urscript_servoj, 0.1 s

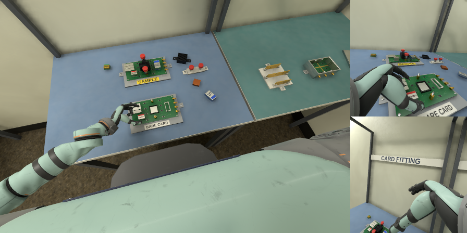R joints 12 81 25 122 -93 59 -156, 418 -279 472, 22 70 -68, 93 6 37, 81, tips 13 -10 103, 18 89 104, 3 90 105. L joints 13 49 -52 119 16 -29 105, 354 65 61, 0 -80 -60, -100 0 1, 42, tips 13 -2 104, 13 -77 105, 5 -36 62. Torso joints 306. Base. Head -14 63. Camera 84 -16 610, 37 -11 -92, -24 -97 1
servoj([0.2020, 1.4124, 0.4363, 2.1296, -1.6292, 1.0348, -2.7153]) # right
rq_move(0) # right
set_thumb([0.013, -0.010, 0.103]) # right
set_index([0.018, 0.089, 0.104]) # right
set_middle([0.003, 0.090, 0.105]) # right
servoj([0.2311, 0.8493, -0.9118, 2.0775, 0.2781, -0.5101, 1.8246]) # left
rq_move(122) # left
set_thumb([0.013, -0.002, 0.104]) # left
set_index([0.013, -0.077, 0.105]) # left
set_middle([0.005, -0.036, 0.062]) # left
set_torso([0.306])
set_base([0.000, 0.000, 0.0000])
set_head([-0.2409, 1.1077])

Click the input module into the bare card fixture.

servoj([0.2216, 0.9164, -0.8355, 2.1914, 0.3484, -0.6210, 1.8848]) # left
set_thumb([0.013, -0.001, 0.104]) # left
